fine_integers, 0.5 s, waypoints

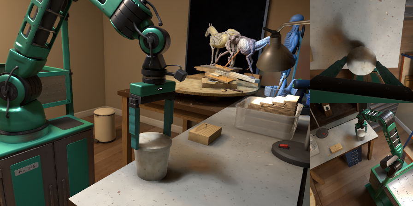R 787 73 872, 0 0 -100, -17 -99 0, 113. Camera 1142 -395 1136, -58 77 -26, 80 60 3
78702,7334,87212,-31293,2713,41,11336

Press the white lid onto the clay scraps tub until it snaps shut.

78721,7349,86164,-31294,2713,89,10346
